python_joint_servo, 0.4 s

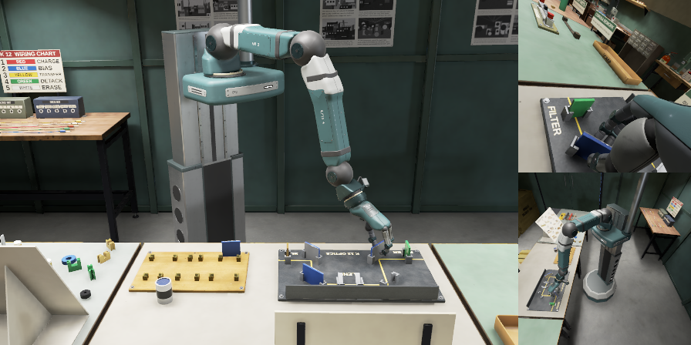R joints -9 84 82 -27 15, 639 120 49, 5 16 -99, 100 -4 5, 18, tips 15 29 124, 22 62 126, 4 62 125. Torso joints 862. Base. Camera 1389 -855 728, -75 56 -35, 60 80 -2
arm.servo_j([-0.164, 1.470, 1.436, -0.474, 0.255])
arm.gripper.move(0.018)
arm.move_thumb(0.015, 0.029, 0.124)
arm.move_index(0.022, 0.062, 0.126)
arm.move_middle(0.004, 0.062, 0.125)
torso.move(0.862)
base.move(0.000, 0.000, 0.000)

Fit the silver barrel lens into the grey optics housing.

arm.servo_j([-0.165, 1.449, 1.457, -0.474, 0.255])
arm.gripper.move(0.036)
arm.move_thumb(0.015, 0.018, 0.124)
arm.move_index(0.021, 0.076, 0.125)
arm.move_middle(0.004, 0.076, 0.126)
